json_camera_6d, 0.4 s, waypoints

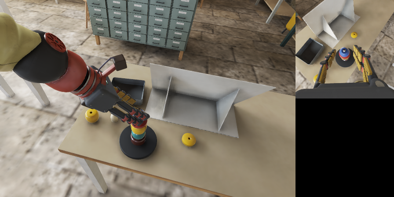R -38 31 481, 49 35 80, 45 69 -57, 64. Camera 604, 6 -66 -74
{"arm": {"position": [-0.038, 0.031, 0.481], "rotation": [0.748, -0.639, -0.181, 0.447, 0.686, -0.575], "gripper": 0.064}}

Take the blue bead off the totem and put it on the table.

{"arm": {"position": [-0.033, 0.049, 0.508], "rotation": [0.744, -0.641, -0.187, 0.447, 0.686, -0.574], "gripper": 0.057}}
